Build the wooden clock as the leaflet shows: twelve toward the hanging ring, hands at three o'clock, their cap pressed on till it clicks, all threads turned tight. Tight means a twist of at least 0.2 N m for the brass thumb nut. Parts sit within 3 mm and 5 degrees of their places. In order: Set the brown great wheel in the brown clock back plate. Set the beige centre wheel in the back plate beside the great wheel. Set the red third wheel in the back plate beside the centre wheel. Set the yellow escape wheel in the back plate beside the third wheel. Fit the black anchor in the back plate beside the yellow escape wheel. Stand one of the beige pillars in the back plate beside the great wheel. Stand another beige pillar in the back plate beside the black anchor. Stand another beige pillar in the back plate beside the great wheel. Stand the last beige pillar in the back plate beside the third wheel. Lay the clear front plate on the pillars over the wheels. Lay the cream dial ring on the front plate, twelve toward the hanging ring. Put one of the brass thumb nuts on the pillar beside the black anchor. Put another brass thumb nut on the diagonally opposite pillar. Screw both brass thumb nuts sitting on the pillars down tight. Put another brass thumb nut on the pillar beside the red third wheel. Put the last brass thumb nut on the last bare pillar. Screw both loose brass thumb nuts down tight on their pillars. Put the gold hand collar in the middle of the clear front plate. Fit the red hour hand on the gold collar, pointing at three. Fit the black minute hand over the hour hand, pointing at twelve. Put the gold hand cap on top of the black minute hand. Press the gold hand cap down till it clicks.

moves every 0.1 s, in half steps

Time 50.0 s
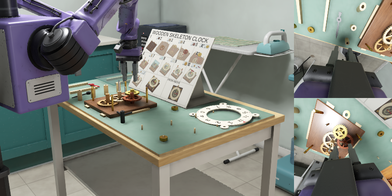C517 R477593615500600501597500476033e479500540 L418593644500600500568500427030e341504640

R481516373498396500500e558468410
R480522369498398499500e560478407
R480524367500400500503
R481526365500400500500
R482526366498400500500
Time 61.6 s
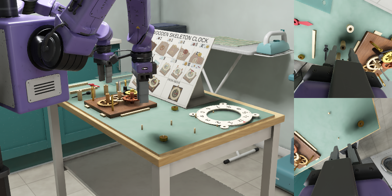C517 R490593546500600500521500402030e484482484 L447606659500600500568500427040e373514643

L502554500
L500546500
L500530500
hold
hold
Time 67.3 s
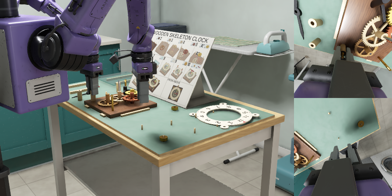C517 R490593547500600500521500402030e483482484 L438609623500600500568500427024e372504638

hold
hold
L500498500
L500486500
L500472500
L500446500
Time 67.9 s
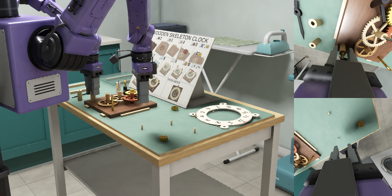C517 R490593547500600500521500402030e484482484 L438608623500600500568500427035e372503638

L495426503500500500503e461470491
L478416520e437470495
L455422542e414480502
L432454566500500500500e400498512
L419490582e400516520
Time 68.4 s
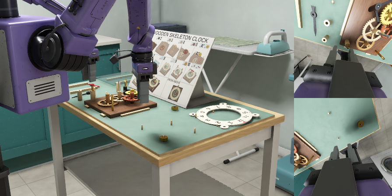C517 R490593546500600500521500402030e484482484 L433594628500600500568500427038e360499637

L421524581e415530523
L432544568500500500503e437534521
L456550546e465530517
L475546525e489524513
L488532511e502514508
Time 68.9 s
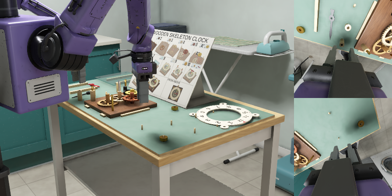C517 R490593547500600500521500402030e484482484 L421601640501600500568499427041e348504641

L497518503e505508505
Le502502501
hold
hold
L500500500
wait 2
L500510500
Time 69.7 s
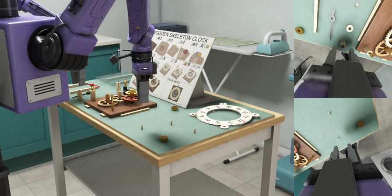C517 R490593547500600500521500402030e484482484 L421603640501600500568500427041e348505642

L500522500500500502500
L500542500
L500554500
L500554500e522524513
L500546500
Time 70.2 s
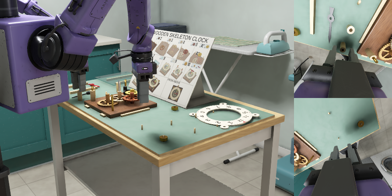C517 R490593547500600500521500402030e484482484 L421610640499600500568500427041e352507643

L500530500
hold
hold
hold
hold
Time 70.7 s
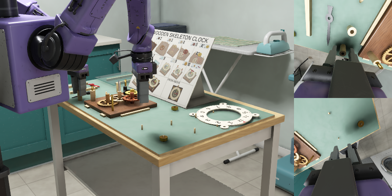C517 R490593546500600500521500402030e484482484 L421614640500600500568500427041e353509644

L500500500500500500460
hold
hold
hold
L500492500
L500480500
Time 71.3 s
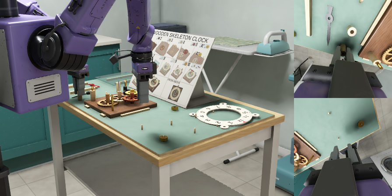C517 R490593547500600500521500402030e484482484 L421614640500600500568500427019e353509644

L500460500
L500436500
L521422501500498500500e490472484
L559422506500494500500e527474485
L595432510500490500500e568480485
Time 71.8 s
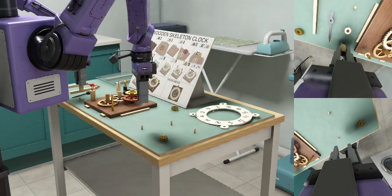C517 R490593546500600500521500402030e484482484 L423603641500600500569500428019e351505642

L621446514500490500500e599488484
L633458515500490500500e611498483
L635464514500492500500e613508481
L635466512500492498500e614516478
L635466512500492498500e613522473
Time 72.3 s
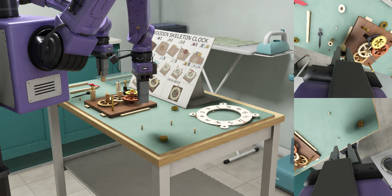C517 R490593547500600500521500402030e483482484 L449593644499600500574501433019e371504638

L631468513500492498500e608528470
L623472513501492498500e601532467
L599484511501492498500
L567502506
L536512506
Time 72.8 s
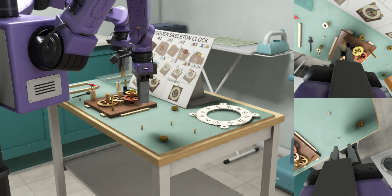C517 R490593546500600500521500402030e483482484 L469590645499600500577501436019e390510633

hold
L505508503
hold
hold
hold
hold
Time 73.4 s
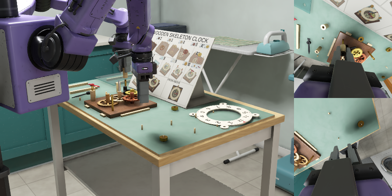C517 R490593547500600500521500402030e484482484 L471591646500600500577500437019e391511632

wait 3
L500502500
L500506500
L500510500
L498514500
L498516500
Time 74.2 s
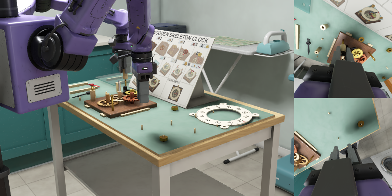C517 R490593547500600500521500402030e484482484 L471593646500600500577500436019e392512632

L500516500
hold
hold
L500502498
hold
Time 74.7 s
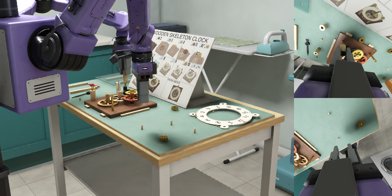C517 R490593547500600500521500402030e484482484 L471595646500600500577500437019e392513632

hold
hold
L500510500
L500522500
L500538500
L500548500
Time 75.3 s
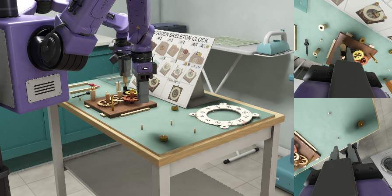C517 R490593546500600500521500402030e484482484 L470596646500600500577500437019e393514633

L500556500
L498558500e510532508
L498552500
L498544500
L500528500
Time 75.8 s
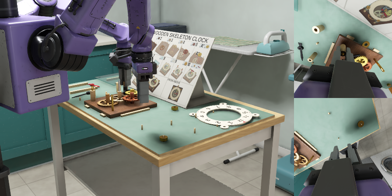C517 R490593547500600500521500402030e483482484 L470607646500600500577500437019e394519634

L500516500500500502516
hold
hold
hold
L500498500
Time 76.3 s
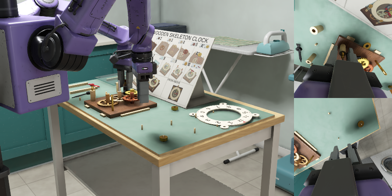C517 R490593547500600500521500402030e483482484 L470609646499600500577501437035e395520633

L500484500
L500466500
L500440500
L496422501500502498500
L482430500500512498500
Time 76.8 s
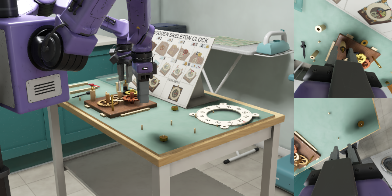C517 R490593547500600500521500402030e483482484 L470601646500600501577501436035e394516633

L466448502500524500500e455470517
L451470504500534500500
L442480506500538500503
L418492510498544500500
L394498512498548500500
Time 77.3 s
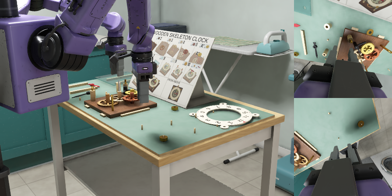C517 R490593547500600500521500402030e484482484 L462595647500600501563500423038e384511637

L373504512499552502500e380490542
L365508512500552502500
L377520511500550502500
L399530508500546500503
L434538506498538500500
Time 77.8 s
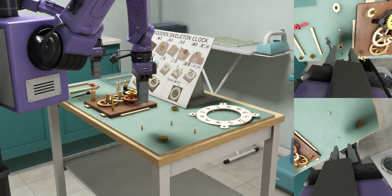C517 R490593547500600500521500402030e484482484 L437598649500600501532500405041e362510644

L462542503499528502500
L484532502
hold
hold
hold
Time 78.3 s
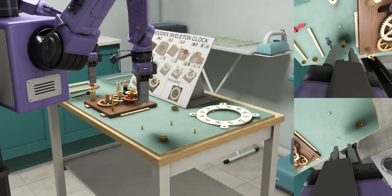C517 R490593547500600500521500402030e484482484 L434603650499600500523500403041e358513645

hold
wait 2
L500510498
L500524498500500498500
L500542498e504524509
L500554498
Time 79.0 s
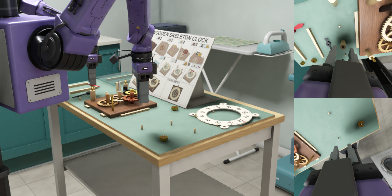C517 R490593546500600500521500402030e484482484 L434605649500600500523500403041e359514646

L500554500
L500548500
L500532500
hold
hold
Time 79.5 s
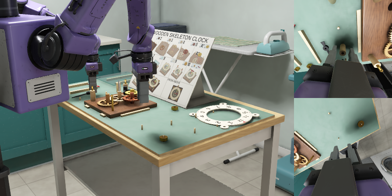C517 R490593547500600500521500402030e484482484 L434614649500600500523500403041e361518647

hold
hold
L500500500500500500460
hold
hold
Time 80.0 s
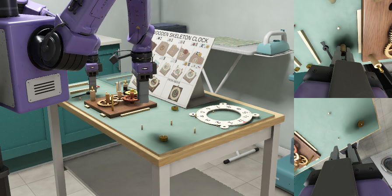C517 R490593547500600500521500402030e484482484 L434614649500600500523500403018e361518647

hold
L500492500
L500478500
L500456500
L500428500e477472491
L507412480500508500500e483466488
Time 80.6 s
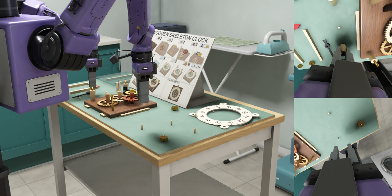C517 R490593547500600500521500402030e484482484 L434607649500600500523500403018e359515646

L522408445500524500500e498462484
L539422408500534500500e524460480
L552442384500538500500e548464478
L557462371500534500500e564468474
L560474366500532500500e573474472
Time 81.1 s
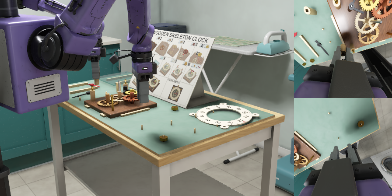C517 R490593546500600500521500402030e484482484 L442594632500600500503500400018e363508643

L558478366500528500500e578476466
L558480366500528500500e584480463
L558480365498528500500e585482459
L559480364498528500500e586486454
L557482369498528500500e583490451
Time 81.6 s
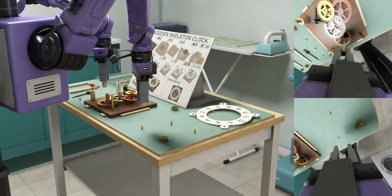C517 R490593547500600500521500402030e484482484 L453590606500600500484500401018e379504635

L555484378500526498500e578492448
L543492399500522498500e565498455
L530506429500518498500
L517516459
hold
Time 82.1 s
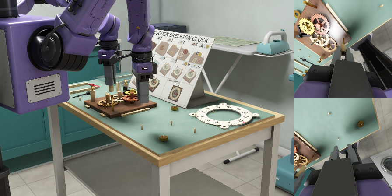C517 R490593546500600500521500402030e483482484 L460590590500600500472500404018e391504628

hold
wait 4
L500500500
hold
hold
L500504500
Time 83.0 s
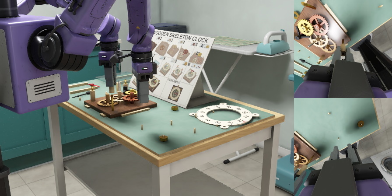C517 R490593547500600500521500402030e483482484 L461591590500600500472500404018e392504627

L498510500
L498514500498500500500
L498516500
L500516500
L500514502
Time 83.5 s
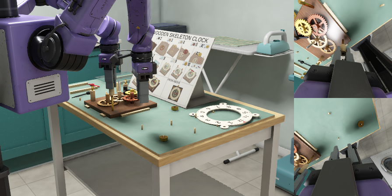C517 R490593547500600500521500402030e483482484 L460594590500600499472499404018e393505628

L500510500
L500506500
hold
hold
hold
L500510500
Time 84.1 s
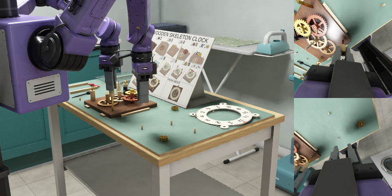C517 R490593547500600500521500402030e483482484 L460595590500600499472499404018e393506628

L500522500
L500538500
L500550500e515526504
L500556500e516530506
L498558500e516532506
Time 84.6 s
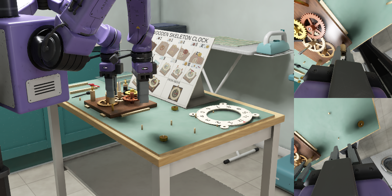C517 R490593547500600500521500402030e484482484 L460603590500600499472499404018e395509628

L498552500
L498544500
L500528500
L500516500500500500516
hold
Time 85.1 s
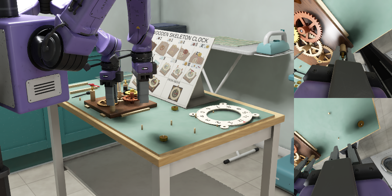C517 R490593546500600500521500402030e484482484 L460609590500600499472499404033e397513628

hold
hold
L500496500
L500484500
L500468500
L500444500
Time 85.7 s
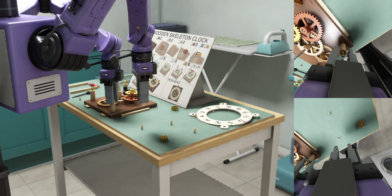C517 R490593547500600500521500402030e484482484 L460607590500600499472499404034e397512628

L500426498e477466499
L500424500e477468499
L500436498
L500458500
hold
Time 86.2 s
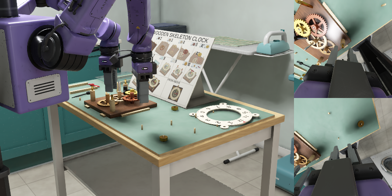C517 R490593546500600500521500402030e484482484 L460596590500600499472499404034e393507628

L500490500
hold
hold
hold
hold
B503500507
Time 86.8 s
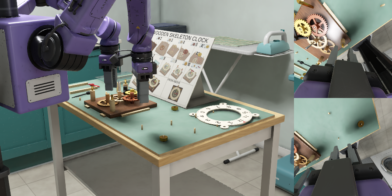C517 R490593547500600500521500402030e484482484 L460594590500600499472499404034e393506628

B508500519
B514500536
R501502506 L499502506 B519501550
B524501563
R499500506 B528502572
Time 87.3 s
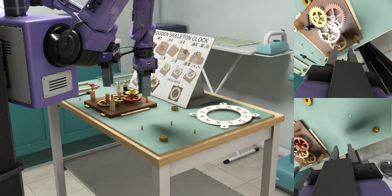C517 R491593568500600500535500406030e492482502 L456594607500600499486499401034e385506634

B531502579
L499500502 B533503584
R499500502 B534503585
B533503583
B531503577
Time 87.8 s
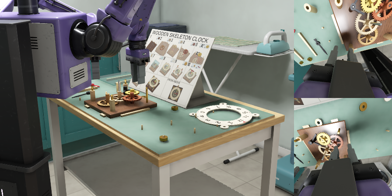C517 R484593609500600500560500420030e503482545 L439595637500600499513499401034e364506642

B527502569
R499498496 L499498496 B523502559
B519502546
B514501532
B507501516
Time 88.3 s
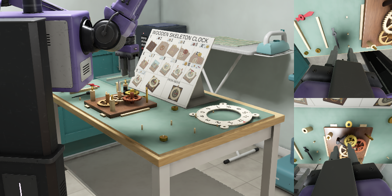C517 R474593633500600500572500431030e504482576 L425595652501600499530499405034e348506645

R503500495 L503500497 B503501500
B506501486
L503498495 B512501470
L504500501 B518500455
R503502505 L504502507500502500500 B523500441
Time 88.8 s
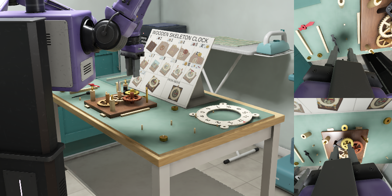C517 R481593631500600500567500425030e506482574 L434594654501600499522499403034e355506652

L505502503 B528499431
R503500497 B531499423
B532498417
L501500498 B533498415
B533498416
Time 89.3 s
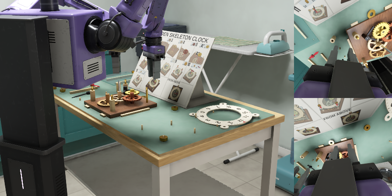C517 R501593623500600500548500412030e512482561 L461594657501600500498500400034e385506675

B532498420
B528498427
B524498437
B519499451
B514499466
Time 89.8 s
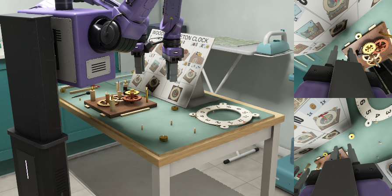C517 R519593610500600500525500403030e514482548 L488595653500600499474500403034e417506688

L496498501 B508499482
R497498503
hold
L496500501
hold
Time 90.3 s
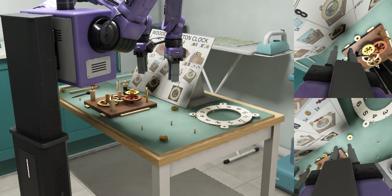C517 R520593609500600500523500403030e514482547 L489594652501600499472500404034e421506689

hold
hold
hold
hold
R501488498 L493488504 B500500500
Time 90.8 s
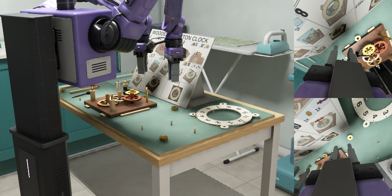C517 R520593609500600500523500403030e514482547 L489595653501600499472500404034e421506689

R508478492 L485480508500500500503
R520478481e503510454 L467484518
R533484467e541556414 L451498526
R543492459e584624370 L436512532
R550498453e604696345 L430520535
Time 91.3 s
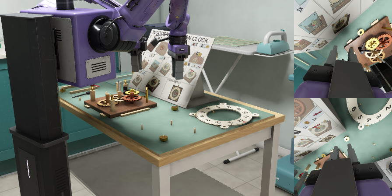C517 R524589605500600500523500403030e518488536 L482593657501600499472500404037e415504692

R558504451500500500500e595748349 L431522537
R561506448 L429522538
R565508445 L426524541500500502503
R570508440e495768435 L420526544e431508531
R576510432e469716456 L420528542e431512529
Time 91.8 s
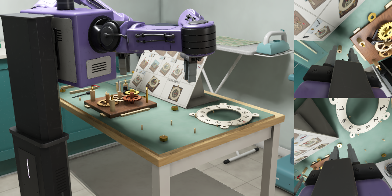C517 R535590596499600501524501403030e531537512 L470597663501600499472500404040e403504698

R583512426e457644465 L436530534e446514523
R580512423e455584468 L454532524502500501500e467516516
R564512435e465544474 L476526512e486512510
R546512452e475522481 L489516505e497508505
R528510473 Le500502502
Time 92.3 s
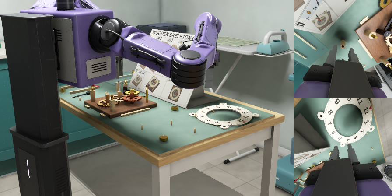C517 R548592584499600501523501403030e523557506 L461603668500600500473500404040e395507702

hold
hold
hold
hold
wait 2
L500510500
